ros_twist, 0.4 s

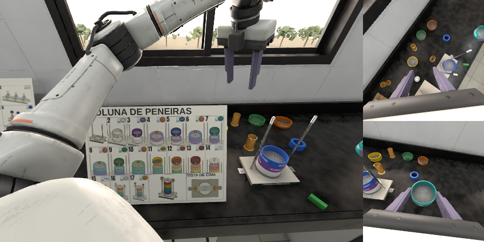R 756 -175 1046, 51 51 -69, 71 -70 0, 81. L 596 228 1210, 34 -2 -94, -6 -100 0, 65. Base. Head 43 35. Camera 135 60 1366, 60 56 -57, 68 -73 0

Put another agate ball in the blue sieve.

right_twist: {linear: {x: 0.000, y: 0.000, z: 0.000}, angular: {x: 0.00, y: 0.00, z: 0.00}}
right_gripper: {position: 0.076}
left_twist: {linear: {x: -0.065, y: 0.224, z: -0.014}, angular: {x: 0.00, y: 0.03, z: -0.44}}
left_gripper: {position: 0.059}
cmd_vel: {linear: {x: 0.000, y: 0.000}, angular: {z: 0.000}}
head: {pan: 0.00, tilt: 0.00}
